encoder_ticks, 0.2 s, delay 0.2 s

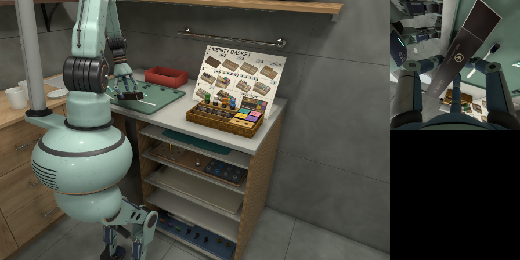R joints -30 22 120 -21 48 63, 303 135 897, -14 -30 -94, 96 -28 -5, 38, tips 0 -32 146, 19 15 144, -19 15 144. Torso joints 263. Base. Camera -613 -717 1390, 77 40 -50, 47 -88 2
1702,2301,3419,1815,2597,2764,38,0,-32,146,19,15,144,-19,15,144,263,0,0,2048

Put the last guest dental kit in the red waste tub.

1708,2294,3394,1816,2614,2741,23,0,-22,143,16,9,142,-16,9,143,263,0,0,2048
